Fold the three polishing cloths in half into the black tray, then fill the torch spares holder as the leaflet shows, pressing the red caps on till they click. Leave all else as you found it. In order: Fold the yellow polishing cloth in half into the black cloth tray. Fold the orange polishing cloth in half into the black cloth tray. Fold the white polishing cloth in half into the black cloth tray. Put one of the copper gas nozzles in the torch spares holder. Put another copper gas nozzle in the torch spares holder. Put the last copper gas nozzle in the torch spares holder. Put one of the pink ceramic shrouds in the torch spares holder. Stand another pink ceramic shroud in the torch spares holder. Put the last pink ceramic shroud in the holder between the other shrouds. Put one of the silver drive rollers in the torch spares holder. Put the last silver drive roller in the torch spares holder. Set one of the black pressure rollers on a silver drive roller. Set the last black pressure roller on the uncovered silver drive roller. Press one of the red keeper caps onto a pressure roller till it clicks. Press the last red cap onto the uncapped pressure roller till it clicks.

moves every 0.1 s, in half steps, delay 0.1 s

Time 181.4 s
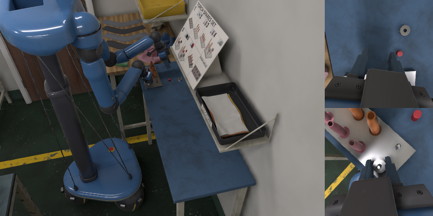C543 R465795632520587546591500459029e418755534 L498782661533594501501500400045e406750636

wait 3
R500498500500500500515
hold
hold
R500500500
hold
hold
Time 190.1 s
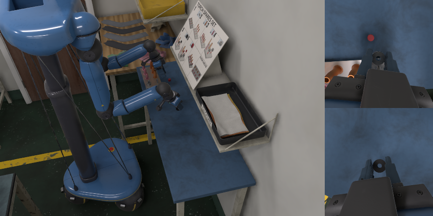C543 R510787562534587536573499432029e415756525 L489785636534594500501500400029e395753627

R440486537502484500500 L466500490
R444488541500484500500 L470504490
R450490545500486500500 L474508492
R462494536500490502500 L482508494
R476496524500492502500 L490504496
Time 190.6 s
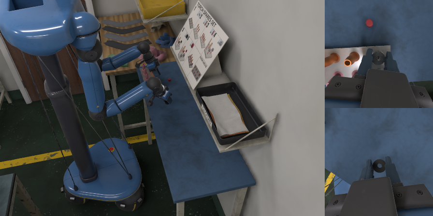C543 R495784573529587540582499443029e406755522 L481786634534594500501500400029e386755626

R488498510
L498502500
hold
hold
hold
L500500500
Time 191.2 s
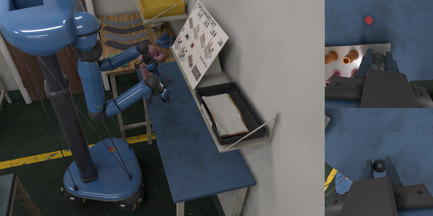C543 R492784575527587541584500445029e405755521 L480787634534594500501500400029e384755626

L500502500
L500506500
L500508500
L500510500
L500510500
L500510500
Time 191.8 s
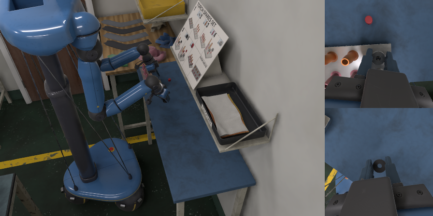C543 R492784575527587541583500445029e405755521 L480788634534594500501500400029e383755626

L500510500
L500510500
L500510500
L500510500
L498510500
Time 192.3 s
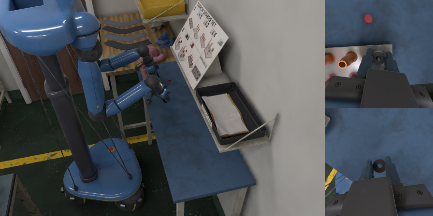C543 R492784575527587541583500445029e405755521 L480792634534594500501500400029e383755626

L498512500
L500512500
L500510500
L500508500
L500506500
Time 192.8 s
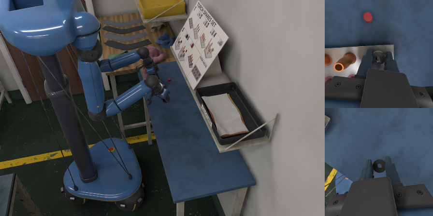C543 R492784575527587541583500445029e405755521 L480795634534594500501500400029e382755626

hold
hold
hold
L500498500500500500515
hold
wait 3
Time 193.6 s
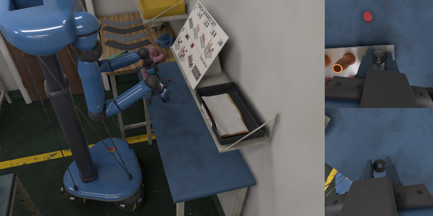C543 R492784575527587541583500445029e405755521 L480796634534594500501499400033e382755626

hold
R498500504 L498492500
R496500508502500498500 L498474500
R492500518 L506454504502502500500
R484498532502498500500 L516438512502504502497
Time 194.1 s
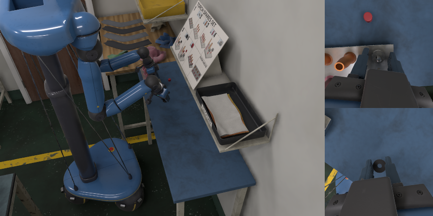C543 R492784576528587541583500445029e405755521 L480793634534594500501500400044e382755626

R477500548500494500500 L522442522500504504500
R473500560500494500500 L522464530500504506500
R469500568500494500500 L520482538500504506500
R465500572500492500500 L518490544500504508500
R463498574502492500500 L514492546500506508496
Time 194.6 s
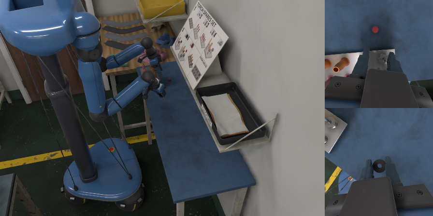C543 R486784589527587543586499448029e407755520 L485781640530595499497500400041e393754628

R463498574502492502500 L514496544500506506500
R463500572500492502500 L514498540502506506500
R465498572500492500500 L512500536502506506500
R465498572502492500500 L510504534500506504500
R465498570502492500500 L510506534500506504500
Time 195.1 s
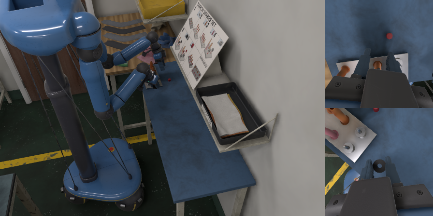C543 R476784610523587544589499455029e413756524 L489780652524597498491500400037e403751633

R465500570500494500500 L510508534502506504500
R465504570 L510508534502506504500
R471506560500498502500 L508510532500504504500
R480508542 L506510524500504504500
R488506524 L504508512
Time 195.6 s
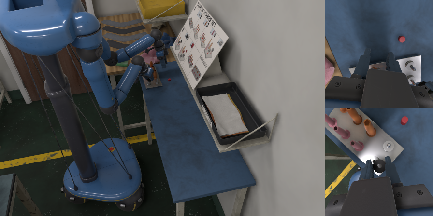C543 R467785629521587545591499458029e418755534 L492783661520598497486500401037e408749637

hold
hold
hold
hold
hold
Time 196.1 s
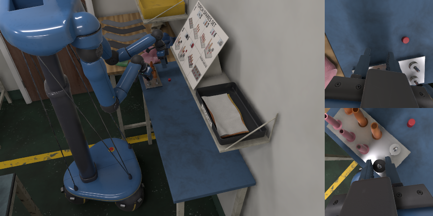C543 R465786632521587546591500459029e419755536 L492784663519598497485500401037e409748638

R500502500
R500504500
R500508498
R498510498
R498510500
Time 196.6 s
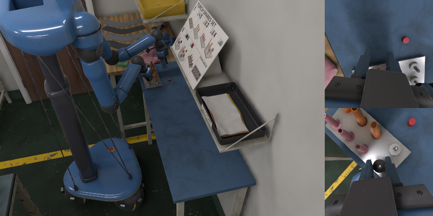C543 R465787632521587545591500459029e418755535 L492784663519598497485500401037e409748638

R500510500
R500510500
R500510500
R500510500
R500510500
